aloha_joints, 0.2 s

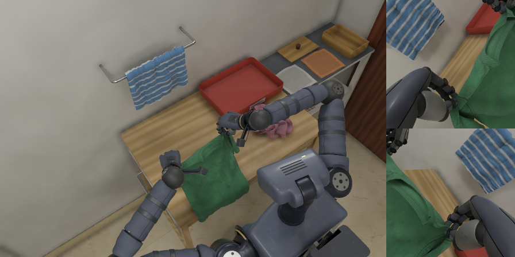R joints 118 40 -88 125 77 -75 63, 462 -58 1043, 17 0 -98, 89 43 16, 0, tips 14 45 122, 20 58 125, 3 59 125, -13 53 122, -28 54 109. L joints 118 65 -91 131 80 -69 45, 458 183 1024, 18 0 -98, -89 43 -16, 0, tips 17 -45 122, 22 -57 126, 5 -53 125, -13 -49 122, -28 -51 109. Torso joints 562. Base. Camera -118 374 2099, 52 -26 -81, -54 -84 -8
[2.058, 1.140, -1.585, 2.292, 1.404, -1.206, 0.786, 0.00, 0.017, -0.045, 0.122, 0.022, -0.057, 0.126, 0.005, -0.053, 0.125, -0.013, -0.049, 0.122, -0.028, -0.051, 0.109, 2.057, 0.702, -1.530, 2.178, 1.336, -1.317, 1.107, 0.00, 0.014, 0.045, 0.122, 0.020, 0.058, 0.125, 0.003, 0.059, 0.125, -0.013, 0.053, 0.122, -0.028, 0.054, 0.109, 0.562, 0.000, 0.000, 0.000]

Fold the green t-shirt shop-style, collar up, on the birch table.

[2.033, 1.125, -1.598, 2.267, 1.380, -1.195, 0.783, 0.00, 0.021, -0.079, 0.101, 0.019, -0.031, 0.114, 0.005, -0.042, 0.118, -0.013, -0.049, 0.122, -0.027, -0.052, 0.109, 2.029, 0.698, -1.545, 2.153, 1.311, -1.301, 1.096, 0.00, 0.021, 0.078, 0.101, 0.020, 0.035, 0.114, 0.005, 0.046, 0.119, -0.013, 0.052, 0.121, -0.028, 0.054, 0.109, 0.562, 0.000, 0.000, 0.000]
